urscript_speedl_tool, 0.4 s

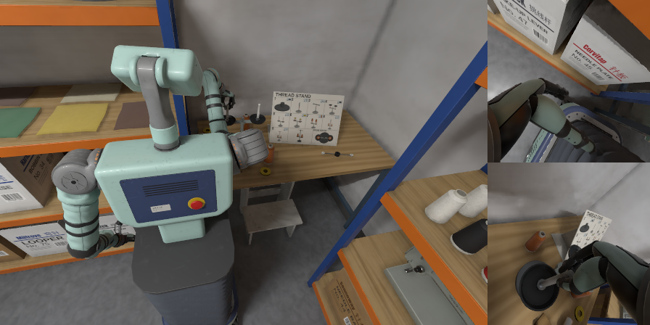R -49 635 1043, -1 100 0, 88 1 48, 5, tips 12 28 104, 20 45 105, 5 47 105. L -471 1152 569, 87 43 25, 50 -81 -32, 81, tips 13 10 103, 18 -89 104, 3 -89 105. Base. Camera 1657, 4 70 71, 100 -6 0

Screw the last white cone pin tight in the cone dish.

speedl(in_tool([0.001, -0.001, 0.000, 0.01, 0.00, -0.84]), a=5) # right
rq_move(246) # right
set_thumb([-0.003, -0.022, 0.007]) # right
set_index([0.001, 0.008, 0.003]) # right
set_middle([0.001, 0.015, 0.006]) # right
speedl(in_tool([0.000, 0.000, 0.000, 0.00, 0.00, 0.00]), a=5) # left
rq_move(0) # left
set_thumb([0.000, 0.000, 0.000]) # left
set_index([0.000, 0.000, 0.000]) # left
set_middle([0.000, 0.000, 0.000]) # left
set_base([0.000, 0.000, 0.000])
